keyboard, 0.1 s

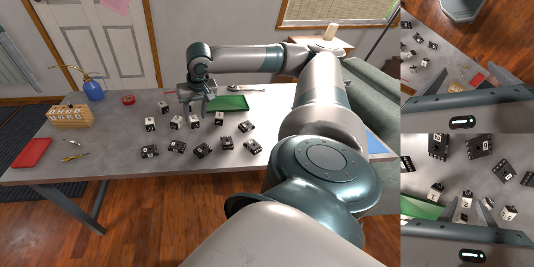R -21 459 546, -7 97 23, -96 0 -29, 57. L -402 203 291, 0 100 0, -65 0 -76, 128. Camera 524, 0 71 70, 100 0 0

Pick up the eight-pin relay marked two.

R> a1 f10 w1
